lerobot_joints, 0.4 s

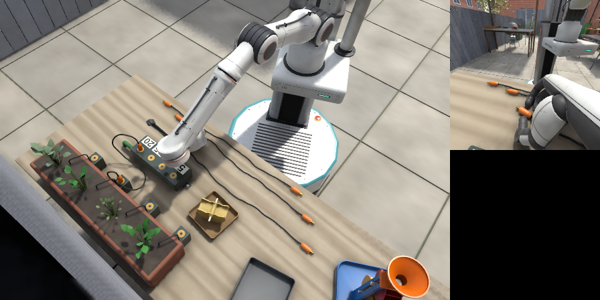R joints 28 65 58 -67 121 156, 490 -404 0, -26 -47 -85, -88 48 0, 17, tips 24 40 154, 24 93 156, 9 62 105, -14 57 93, -30 55 84. Torso joints 475. Base. Camera 1199 -40 1086, -53 -13 -83, -26 96 1
{"j1.pos": 28.2, "j2.pos": 64.7, "j3.pos": 58.0, "j4.pos": -66.9, "j5.pos": 121.5, "j6.pos": 155.6, "grip.pos": 12, "thumb_x.pos": 24.0, "thumb_y.pos": 39.5, "thumb_z.pos": 154.5, "index_x.pos": 24.2, "index_y.pos": 93.5, "index_z.pos": 156.4, "middle_x.pos": 9.2, "middle_y.pos": 61.9, "middle_z.pos": 104.9, "ring_x.pos": -14.0, "ring_y.pos": 56.8, "ring_z.pos": 93.5, "little_x.pos": -30.1, "little_y.pos": 55.5, "little_z.pos": 84.4, "t1.pos": 475.0, "forward.pos": 0.0, "left.pos": 0.0, "turn_left.pos": 0.0}

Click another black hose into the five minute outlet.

{"j1.pos": 29.7, "j2.pos": 71.0, "j3.pos": 46.6, "j4.pos": -69.2, "j5.pos": 133.2, "j6.pos": 153.3, "grip.pos": 13, "thumb_x.pos": 23.3, "thumb_y.pos": 39.9, "thumb_z.pos": 153.9, "index_x.pos": 24.0, "index_y.pos": 93.0, "index_z.pos": 156.0, "middle_x.pos": 9.1, "middle_y.pos": 61.7, "middle_z.pos": 104.5, "ring_x.pos": -14.1, "ring_y.pos": 57.5, "ring_z.pos": 92.8, "little_x.pos": -30.6, "little_y.pos": 55.7, "little_z.pos": 84.2, "t1.pos": 475.1, "forward.pos": 0.0, "left.pos": -0.1, "turn_left.pos": 0.0}
